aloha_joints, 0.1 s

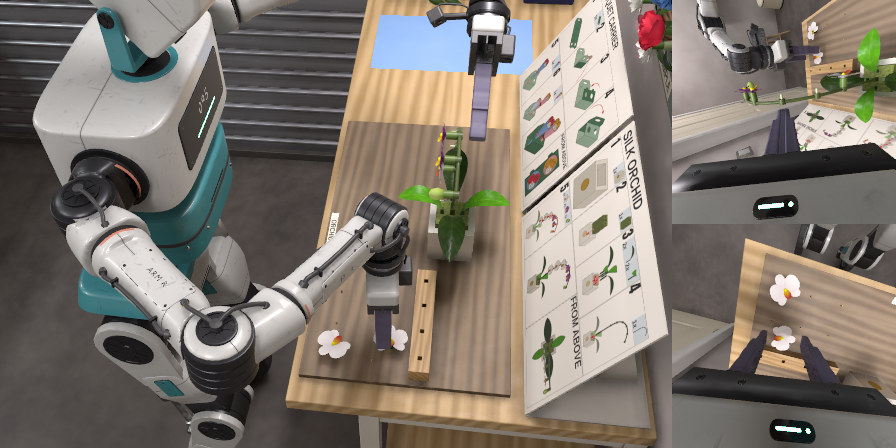R joints 92 43 -97 104 90 -85 53, 453 -187 76, 0 -1 -100, -14 99 -1, 62. L joints 96 30 -80 63 140 -71 30, 579 16 326, -1 -87 -50, 0 50 -87, 0. Torso joints 380. Base. Camera 549 -896 1149, -15 64 -75, 99 16 -6
[1.673, 0.530, -1.402, 1.098, 2.437, -1.232, 0.520, 0.00, 1.611, 0.746, -1.686, 1.814, 1.575, -1.483, 0.928, 0.49, 0.380, 0.000, 0.000, 0.000]

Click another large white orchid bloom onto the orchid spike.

[1.672, 0.530, -1.401, 1.097, 2.437, -1.231, 0.519, 0.00, 1.585, 0.730, -1.694, 1.784, 1.555, -1.462, 0.916, 0.49, 0.380, 0.000, 0.000, 0.000]
